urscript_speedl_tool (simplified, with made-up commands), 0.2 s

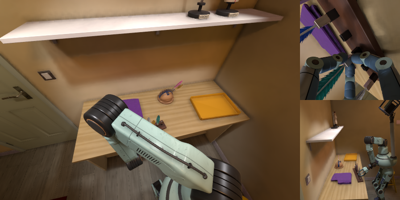R -147 784 327, -26 61 75, -72 39 -57, 9, tips 0 -13 146, 10 6 145, -11 7 146. Base. Camera 834, 0 76 66, 100 0 0

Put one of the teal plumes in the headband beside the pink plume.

speedl(in_tool([-0.012, -0.008, -0.024, -0.05, -0.17, -0.08]), a=5)
rq_move(255)
set_thumb([0.000, 0.005, -0.002])
set_index([0.000, 0.000, 0.000])
set_middle([0.006, -0.001, -0.001])
set_base([0.000, 0.000, 0.00])
